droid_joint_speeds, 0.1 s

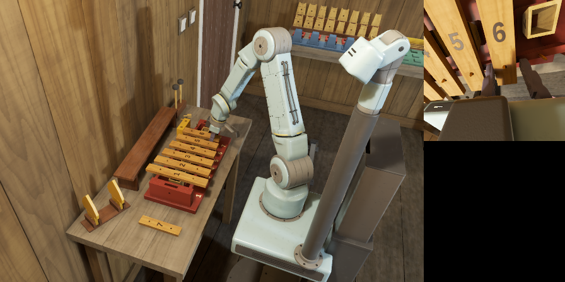R joints 45 26 15 132 -5 15 -37, 408 -196 105, 20 1 -98, 3 -100 0, 40. Torso joints 516. Base. Camera 59 870 979, 24 -75 -62, -94 -35 5

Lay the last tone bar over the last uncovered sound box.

[0.04, -0.19, 0.07, -0.03, -0.02, 0.25, -0.06, 0.33, 0.000, 0.000, 0.000, 0.00]
